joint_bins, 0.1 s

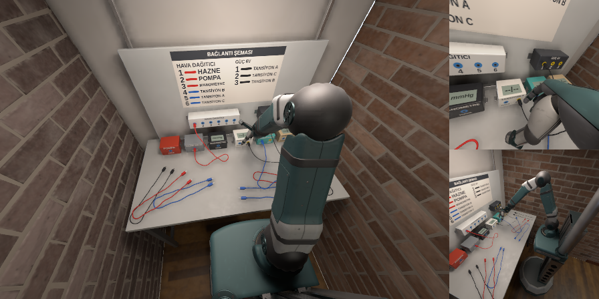R joints 7 20 121 3 43, 587 -29 199, 16 40 -90, 75 -64 -15, 46, tips 15 5 124, 15 88 125, 6 43 74. Torso joints 724. Base. Head -7 50. Camera 16 164 811, 64 -8 -77, -12 -99 0

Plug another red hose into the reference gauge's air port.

117 128 128 125 109 121 128 128 128 128 128 128 128 128 128 128 128 128 128 128 128
